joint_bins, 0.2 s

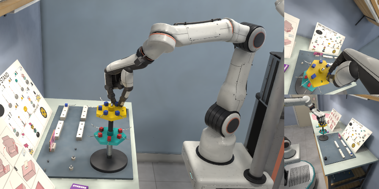R joints -27 -14 107 -60 83 45, 514 105 254, 2 -2 -100, 83 -56 3, 0, tips 21 51 177, 23 81 178, 9 64 90, -14 61 79, -31 59 72. Torso joints 334. Base. Camera 543 1111 721, -11 -91 -40, -99 8 9

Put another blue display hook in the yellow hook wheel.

128 128 128 128 128 128 2 127 124 129 128 132 129 128 128 128 128 128 128 128 128 128 128 128 128 128
